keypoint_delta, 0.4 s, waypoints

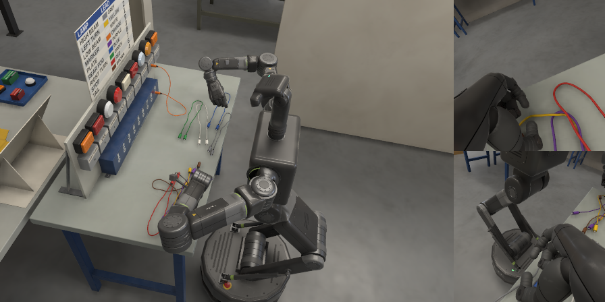R 88 1159 1402, 44 90 7, 15 0 -99, 12, tips 18 28 106, 17 66 108, 6 44 74, -10 41 66, -21 39 59. L -113 1261 759, -33 94 6, 19 0 98, 11, tips 17 -28 106, 18 -66 107, 6 -43 74, -10 -40 66, -22 -39 60. Base. Camera 1299, 6 73 68, 100 -8 0

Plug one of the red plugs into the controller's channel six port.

R500500500499501505500501496i500499500m500500500r500500500l500500500 L464536508494499491499499499t500500500i499500500m500500499r500500500l501500499 B500500500
